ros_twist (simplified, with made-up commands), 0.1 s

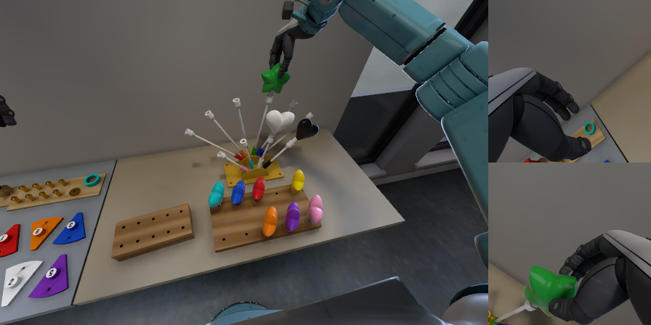R 651 -241 406, 2 18 -98, 100 0 2, 30, tips 15 24 124, 24 69 125, 6 69 125. L 488 361 421, 0 -1 -100, -100 0 0, 36, tips 15 -22 125, 24 -72 125, 6 -73 125. Base. Head -13 48. Camera 124 -18 626, 65 -15 -74, -23 -97 0

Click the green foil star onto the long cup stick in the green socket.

right_twist: {linear: {x: 0.000, y: 0.000, z: 0.000}, angular: {x: 0.00, y: 0.00, z: 0.00}}
right_gripper: {position: 0.033}
right_thumb: {thumb_x: -0.001, thumb_y: -0.011, thumb_z: 0.002}
right_index: {index_x: 0.000, index_y: 0.000, index_z: 0.000}
right_middle: {middle_x: 0.000, middle_y: 0.000, middle_z: 0.000}
left_twist: {linear: {x: 0.000, y: 0.000, z: 0.000}, angular: {x: 0.00, y: 0.00, z: 0.00}}
left_gripper: {position: 0.035}
left_thumb: {thumb_x: 0.000, thumb_y: 0.000, thumb_z: 0.000}
left_index: {index_x: 0.000, index_y: 0.000, index_z: 0.000}
left_middle: {middle_x: 0.000, middle_y: 0.000, middle_z: 0.000}
cmd_vel: {linear: {x: 0.000, y: 0.000}, angular: {z: 0.00}}
head: {pan: 0.00, tilt: 0.00}
